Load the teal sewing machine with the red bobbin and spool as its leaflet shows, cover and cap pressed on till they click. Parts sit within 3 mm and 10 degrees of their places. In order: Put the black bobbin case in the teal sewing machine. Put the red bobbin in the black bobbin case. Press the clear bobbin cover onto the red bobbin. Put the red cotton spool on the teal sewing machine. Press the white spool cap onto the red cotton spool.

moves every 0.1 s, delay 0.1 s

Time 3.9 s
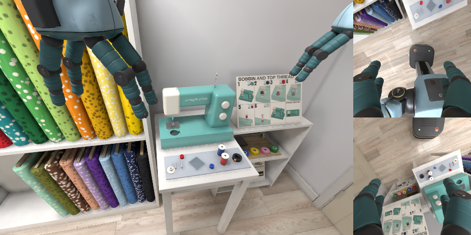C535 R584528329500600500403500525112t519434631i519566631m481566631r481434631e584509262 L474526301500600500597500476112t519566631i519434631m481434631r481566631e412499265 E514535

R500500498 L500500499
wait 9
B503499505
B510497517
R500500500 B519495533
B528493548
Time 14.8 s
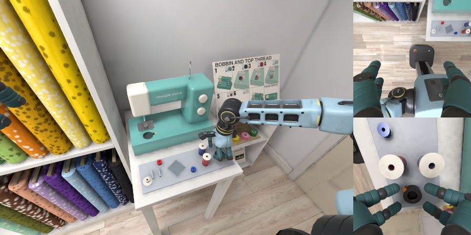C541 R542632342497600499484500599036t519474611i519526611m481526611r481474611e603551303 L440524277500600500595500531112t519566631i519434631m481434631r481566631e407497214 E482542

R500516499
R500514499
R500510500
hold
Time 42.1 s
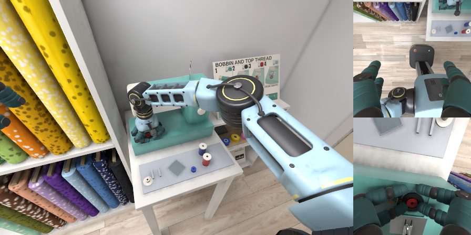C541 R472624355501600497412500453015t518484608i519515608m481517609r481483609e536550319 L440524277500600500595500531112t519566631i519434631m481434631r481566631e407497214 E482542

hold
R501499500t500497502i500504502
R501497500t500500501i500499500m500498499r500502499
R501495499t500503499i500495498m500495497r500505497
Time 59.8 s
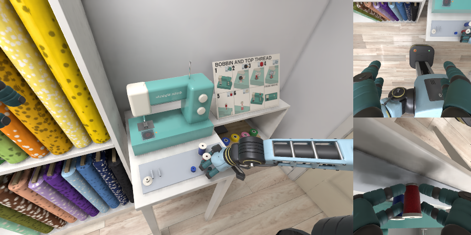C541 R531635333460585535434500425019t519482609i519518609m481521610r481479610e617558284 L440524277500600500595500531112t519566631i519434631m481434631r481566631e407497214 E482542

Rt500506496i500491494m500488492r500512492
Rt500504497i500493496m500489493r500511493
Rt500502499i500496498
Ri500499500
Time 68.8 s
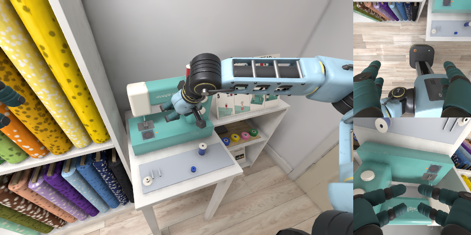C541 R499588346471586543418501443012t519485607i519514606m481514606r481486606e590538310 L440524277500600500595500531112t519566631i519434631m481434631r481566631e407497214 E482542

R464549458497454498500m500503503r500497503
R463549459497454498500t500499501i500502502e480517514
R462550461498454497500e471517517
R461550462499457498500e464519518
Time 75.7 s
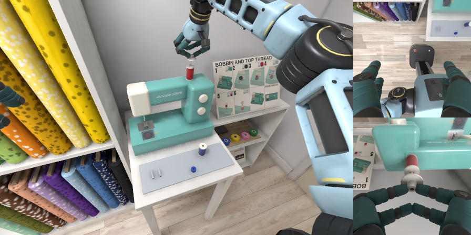C541 R512551396486592537405498469009t519487608i519512608m481506607r481494607e561526315 L440524277500600500595500531112t519566631i519434631m481434631r481566631e407497213 E482542

hold
hold
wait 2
R500500499501500499500
hold
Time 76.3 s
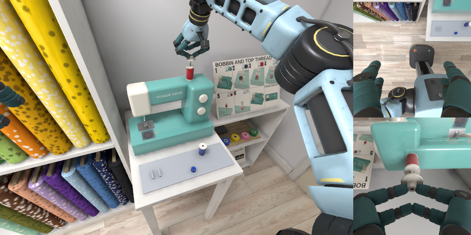C541 R512552396486591538405499469009t519487608i519512608m481506607r481494607e561526315 L440524277500600500595500531112t519566631i519434631m481434631r481566631e407497213 E482542

R499500499502500499500
R499500499502500499500
R500501499
R500503499501500499500
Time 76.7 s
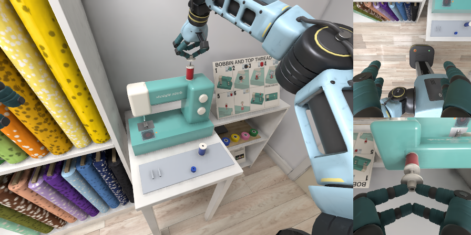C541 R512552397488591540405501469009t519487608i519512608m481506607r481494607e561526315 L440524277500600500595500531112t519566631i519434631m481434631r481566631e407497214 E482542

R500505499
R500506499
R500506498
R500506498
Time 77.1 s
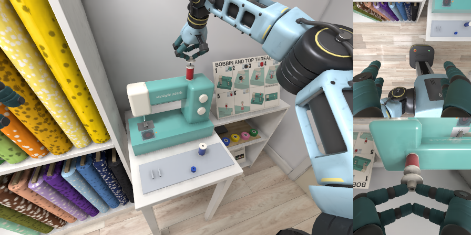C541 R512554397488591540405502469009t519487608i519512608m481506607r481494607e562526315 L440524277500600500595500531112t519566631i519434631m481434631r481566631e407497213 E482542

R501506499
R501507499
R501507499
R500506499
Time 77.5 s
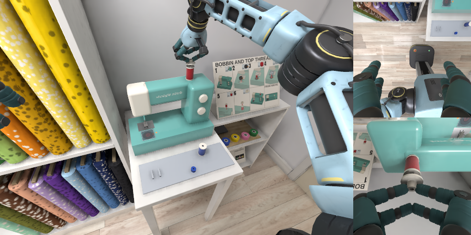C541 R512556397488591540405502469009t519487608i519512608m481506607r481494607e563527315 L440524277500600500595500531112t519566631i519434631m481434631r481566631e407497214 E482542

R500505499
R500504499
hold
hold
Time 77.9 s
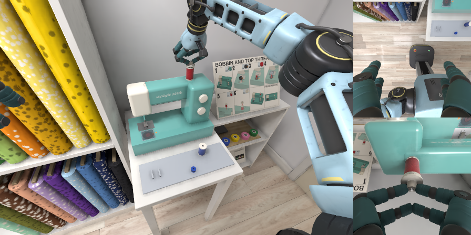C541 R512558397488591540405502469009t519487608i519512608m481506607r481494607e563528316 L440524277500600500595500531112t519566631i519434631m481434631r481566631e407497214 E482542

hold
hold
R500500499
R500502499
R500503499
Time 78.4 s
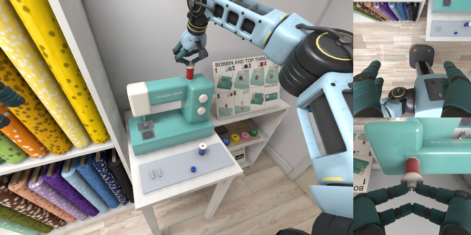C541 R512558397488591540405501469009t519487608i519512608m481506607r481494607e564528316 L440524277500600500595500531112t519566631i519434631m481434631r481566631e407497214 E482542

R500504499
R500506499t500505497i500494497
R500507499
hold
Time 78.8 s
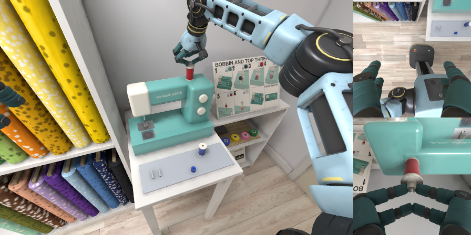C541 R512558397488591540405501469008t519488608i519512608m481506607r481494607e564528316 L440524277500600500595500531112t519566631i519434631m481434631r481566631e407497214 E482542

R500506500
hold
hold
R500502499
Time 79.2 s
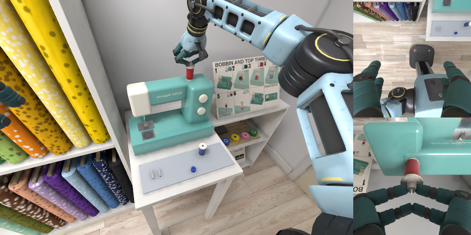C541 R512559397488591540405501469008t519488607i519512607m481506607r481494607e564528316 L440524277500600500595500531112t519566631i519434631m481434631r481566631e407497214 E482542

R500500499t500503499i500496499m500496498r500504498
R500499499t500501499i500499499m500499499r500501499
Rt500499500i500501500m500501500r500499500
Rt500497500i500503500m500503500r500497500
Rt500495500i500505500m500505500r500495500
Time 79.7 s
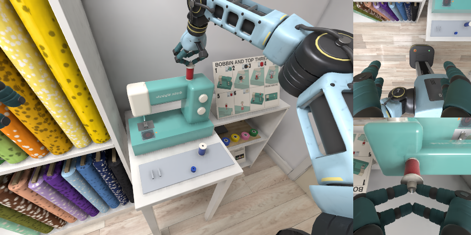C541 R512558396488591540405501469011t519486608i519513607m481507608r481493608e564528316 L440524277500600500595500531112t519566631i519434631m481434631r481566631e407497214 E482542

Rt500491501i500510501m500512501r500488501
Rt500490501i500511501m500512501r500488501
Rt500491501i500510502r500491501
R501498499t500499500i500502501
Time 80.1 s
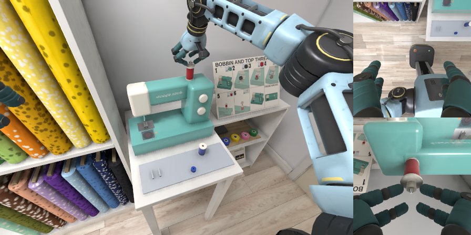C541 R512558396488591540405502469027t519478608i519521608m481516609r481484608e564528316 L440524277500600500595500531112t519566631i519434631m481434631r481566631e407497214 E482542

R501491497t500503500i500497500
R503483495i500497500
R507476488
R513473481i500499500
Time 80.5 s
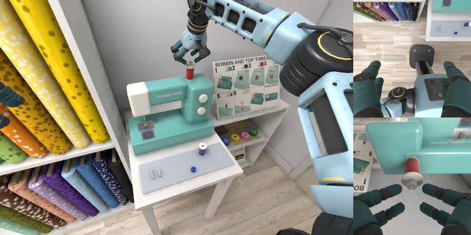C541 R512555396488591540405501469028t519478609i519522609m481521609r481479609e564527315 L440524277500600500595500531112t519566631i519434631m481434631r481566631e407497213 E482542

R521474469
R528477459
R532482450
R533487445e552498477
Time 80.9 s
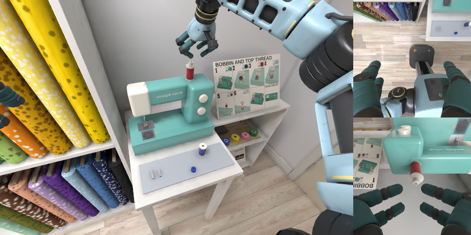C541 R519547386488590541405502469027t519478609i519522609m481521609r481479609e578524310 L440524277500600500595500531112t519566631i519434631m481434631r481566631e407497213 E482542

R530492445e547501476
R525496449
R518498459
R512499469
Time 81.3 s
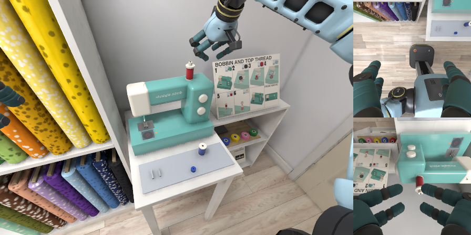C541 R528544369488590542405502469027t519478609i519521609m481521609r481479609e592525303 L440524277500600500595500531112t519566631i519434631m481434631r481566631e407497214 E482542

R507500481
R503500490
hold
hold
